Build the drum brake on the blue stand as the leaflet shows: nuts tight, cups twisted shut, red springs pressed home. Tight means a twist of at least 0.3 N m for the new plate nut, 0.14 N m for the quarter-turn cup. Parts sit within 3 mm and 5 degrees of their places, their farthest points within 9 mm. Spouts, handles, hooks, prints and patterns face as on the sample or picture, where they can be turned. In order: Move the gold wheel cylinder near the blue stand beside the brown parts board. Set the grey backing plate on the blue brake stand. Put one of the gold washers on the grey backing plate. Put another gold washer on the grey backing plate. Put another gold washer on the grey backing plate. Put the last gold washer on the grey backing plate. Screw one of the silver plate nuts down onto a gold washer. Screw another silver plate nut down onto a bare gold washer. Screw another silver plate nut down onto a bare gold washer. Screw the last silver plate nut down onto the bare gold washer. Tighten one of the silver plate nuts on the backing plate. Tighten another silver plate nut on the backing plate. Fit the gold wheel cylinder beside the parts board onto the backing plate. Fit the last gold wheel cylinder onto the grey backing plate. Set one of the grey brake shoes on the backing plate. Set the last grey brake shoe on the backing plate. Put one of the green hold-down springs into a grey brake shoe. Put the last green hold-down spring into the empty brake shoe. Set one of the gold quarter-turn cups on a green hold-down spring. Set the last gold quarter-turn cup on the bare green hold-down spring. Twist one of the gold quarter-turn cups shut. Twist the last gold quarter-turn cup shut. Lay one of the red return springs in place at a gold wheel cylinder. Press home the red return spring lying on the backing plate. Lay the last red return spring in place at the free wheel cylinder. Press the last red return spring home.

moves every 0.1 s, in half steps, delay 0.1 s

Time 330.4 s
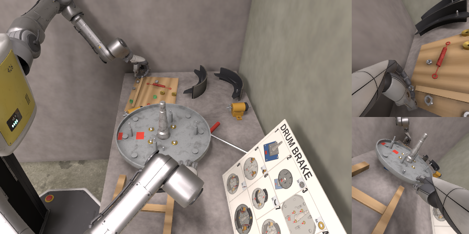C541 R505682366500600501512499599039t531605601i529655605m505666610r481656605e433652295 L452699565500600500419500441005t517465623i519433624m507453580r489456571e362594563

Lt500498499i500501499
Lt500496498i500504498m500500498r500500499
Lt500493497i501507497m500500496r500500497
Lt500493498
Lt500493498i501507498m500500497r500500497
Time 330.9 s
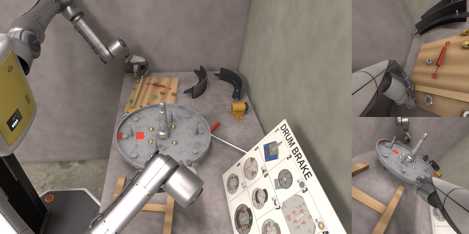C541 R505682366500600501512499599039t531605601i529655605m505666610r481656605e433652295 L452700565500600500419500441003t517463622i518434623m507453577r489456569e362594563

Lt500493498m500500497r500500497
Lt500493498m500500497r500500497
Lt500493498m500500497r500500497
Rm499498501 L498490497t500494498m500500497r500499497
L500474493t500494498m500500497r500499497
